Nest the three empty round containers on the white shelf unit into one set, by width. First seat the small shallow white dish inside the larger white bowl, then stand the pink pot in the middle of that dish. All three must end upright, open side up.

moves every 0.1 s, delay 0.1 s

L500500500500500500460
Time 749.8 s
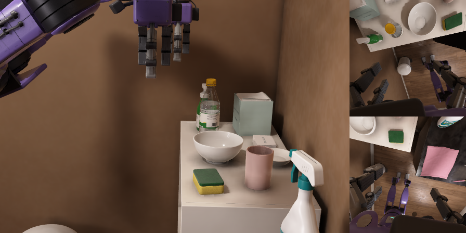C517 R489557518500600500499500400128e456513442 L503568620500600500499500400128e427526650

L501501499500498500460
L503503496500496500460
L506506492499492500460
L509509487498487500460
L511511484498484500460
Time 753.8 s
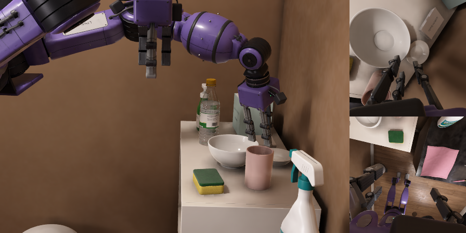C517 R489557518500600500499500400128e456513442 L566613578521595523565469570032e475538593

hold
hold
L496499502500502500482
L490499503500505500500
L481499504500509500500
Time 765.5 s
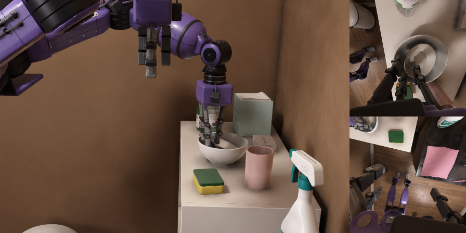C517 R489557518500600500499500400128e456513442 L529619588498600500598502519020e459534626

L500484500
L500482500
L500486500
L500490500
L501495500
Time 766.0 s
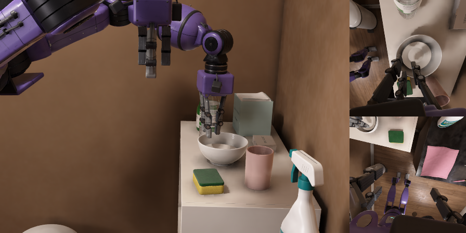C517 R489557518500600500499500400128e456513442 L529612588498600500598502518020e458531627

L501498500
hold
hold
R506504502500499499472 L500494500
R513509505500497498500 L498486502
R524516510500494497500 L492477508
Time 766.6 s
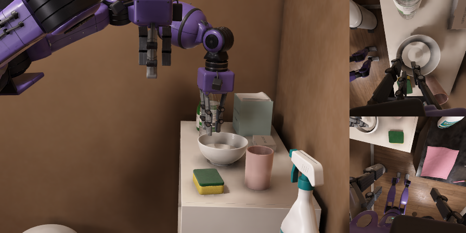C517 R490558519501600500501500400128e458514443 L529609588498600500598501518020e457530627

R534522515500492496500 L483473515500500500540e481487516
R539527517500491495500 L474479524499500500540e473489525
R541528517501491493500 L466488530500500501540e468497532
R542528518501491493500 L463493532500500501540e464501534
R542528517501490494500 L463494532500500501539e463503532
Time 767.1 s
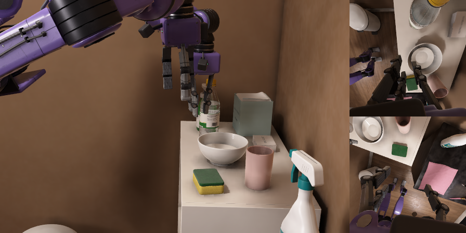C517 R510572528509600501516500401100e467522454 L516599599499600500598501518039e441527641

R542528517501490493500 L463494533500500501500e462506530
R542528517502491493500 L463494532e461512529
R542528518502491493500 L463494532e461516527
R542527518502490493500 L463494533
R541526517502490494500 L465494532
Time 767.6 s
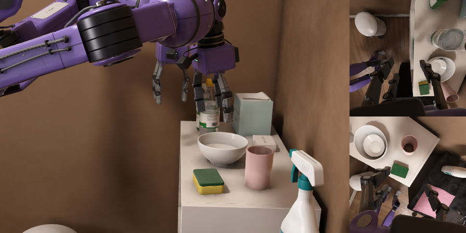C517 R533588538518598506534500406100e474533466 L495595616499600499598501518070e418534656

R539526516503491494500 L467494529
R534522514503493494500 L472496524
R526517511502495495500 L479497519
R517510507501496497500 L486497513
R510506504501498498500 L491498507
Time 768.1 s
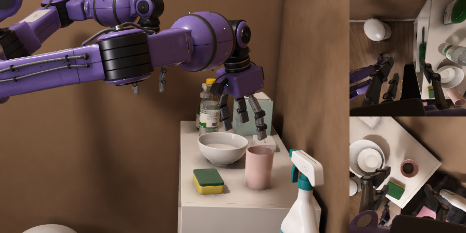C517 R550600546524596513547500412100e478543477 L479592629499600499598501518070e402541662

R505502502501499498500 L496499503
R503501500
R501500500
hold
hold
